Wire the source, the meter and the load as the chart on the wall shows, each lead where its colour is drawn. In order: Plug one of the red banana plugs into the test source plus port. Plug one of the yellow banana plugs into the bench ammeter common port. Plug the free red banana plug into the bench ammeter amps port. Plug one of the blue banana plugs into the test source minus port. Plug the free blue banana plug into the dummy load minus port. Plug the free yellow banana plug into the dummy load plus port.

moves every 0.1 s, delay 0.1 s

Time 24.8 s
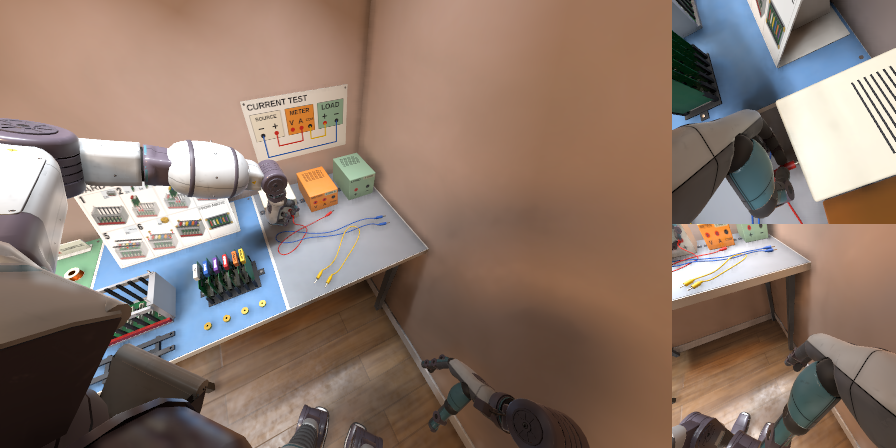C550 R564687262447582480524537589119t521486652i530630654m506630654e557640140 L456668404551576540565436541000t524458633i528433636m509444579e371555332 E519549

L498500505
L497500506t503476487i504523484m500500499
L496501508i505524483
L496501508m500500499
L496500508
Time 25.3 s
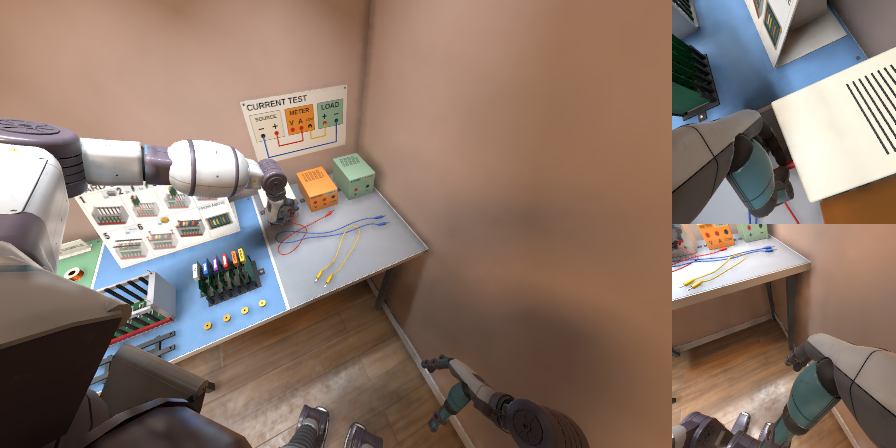C550 R564687262447582480524537590119t521486652i530630654m506630654e557640140 L455668406551576540565436541000t524457633i528433637m509444580e371555333 E519549

L495500509
L495500510
L495500510
L495500509
hold
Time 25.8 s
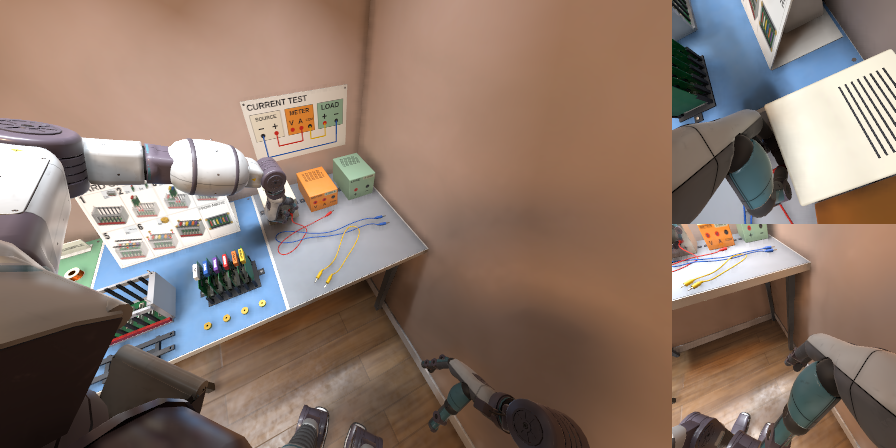C550 R564687262447582480524537590119t521486652i530630654m506630654e557640140 L454668408551577540565436541000t522456633i528433637m509444579e371555333 E519549

L496500508
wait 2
L498500504t507480489i505521485m500500499
L499500500t506484492i504518488
L500500498t505488494i503515491
L501500496t504491496i502510494
